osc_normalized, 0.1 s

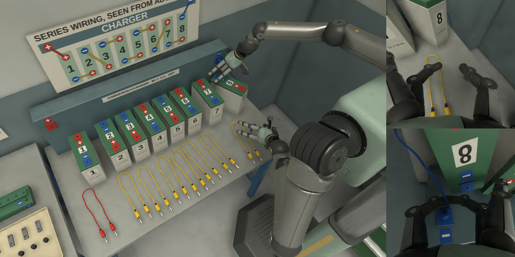R 746 1 928, 40 19 -90, -27 96 9, 0, tips 0 -8 128, 23 89 140, 0 3 130, -23 93 137. L 411 16 856, 77 -36 -52, -46 -89 -7, 33, tips 0 26 145, 23 -102 129, 0 -25 146, -23 -102 129. Base. Camera -62 697 1918, 48 -31 -82, -52 -86 2

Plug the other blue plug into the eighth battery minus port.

[-0.025, -0.015, 0.027, -0.014, -0.002, 0.023, 1.00, 0.000, 0.000, 0.000, 0.000, 0.000, 0.000, 0.000, 0.000, 0.000, 0.000, -0.005, 0.009, 0.001, 0.002, -0.001, 0.000, 0.000, 0.000, 0.47, 0.000, 0.000, 0.000, 0.000, 0.000, 0.000, 0.000, 0.000, 0.000, 0.000, 0.000, 0.000, 0.000, 0.000, 0.000]
